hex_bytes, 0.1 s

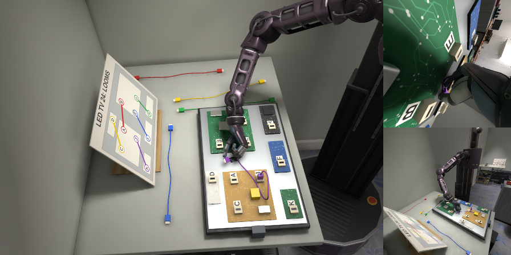R 72 987 654, -59 57 -57, 79 24 -57, 8, tips 13 24 105, 13 53 105, 5 37 62, -8 34 55, -18 33 51. Base. Camera 1040, -5 78 63, 100 6 0

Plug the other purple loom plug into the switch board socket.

7F87FC7FE800800800DF77FF7D2800809834808800800800800800800800800800800800800
